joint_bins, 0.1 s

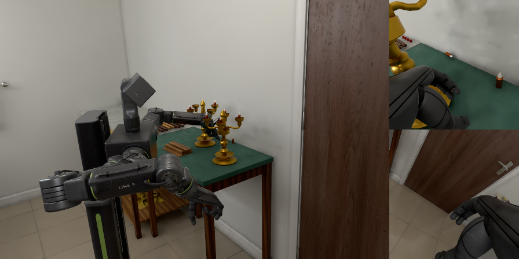R joints 71 125 -59 122 120 -62 -21, 304 -453 192, 0 0 -100, 94 34 0, 55, tips 13 5 105, 20 73 106, 5 73 105, -8 34 55, -17 33 50. L joints 44 91 -52 97 45 -72 124, 463 624 64, 45 6 -89, 14 -99 0, 34, tips 12 -16 104, 20 -63 105, 6 -63 105, -8 -34 56, -18 -33 50. Torso joints 601. Base. Camera 270 -1224 695, 3 96 -29, 100 -5 -6

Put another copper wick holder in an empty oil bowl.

128 128 128 128 128 128 128 174 128 128 128 128 128 128 128 128 128 128 128 128 128 128 128 134 117 131 113 125 125 115 108 128 128 128 128 128 128 128 128 128 128 128 128 128 128 128 128 128 128 128
